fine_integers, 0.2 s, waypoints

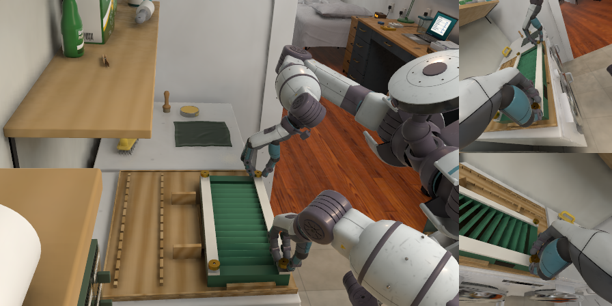R 569 -166 80, 4 1 -100, 96 -27 3, 19, tips 21 38 153, 34 78 154, 8 78 154. L 577 248 82, 2 -3 -100, -31 95 -3, 18, tips 23 -39 152, 33 -75 153, 8 -80 154. Base. Camera 873 1059 825, -14 -87 -48, -99 13 7
56897,-16633,8040,24853,18922,522,1907,2107,3847,15263,3378,7833,15442,850,7754,15412,57733,24779,8167,-4981,30869,-435,1759,2303,-3929,15235,3344,-7506,15318,850,-7951,15406,0,0,0

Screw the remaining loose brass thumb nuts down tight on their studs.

56940,-16495,8048,28078,13205,226,443,2228,4573,15155,3331,7484,15321,837,7328,15275,57910,24794,8075,965,31421,-587,225,1998,-5013,14926,3274,-7344,15283,847,-7416,15206,-6,-24,-1
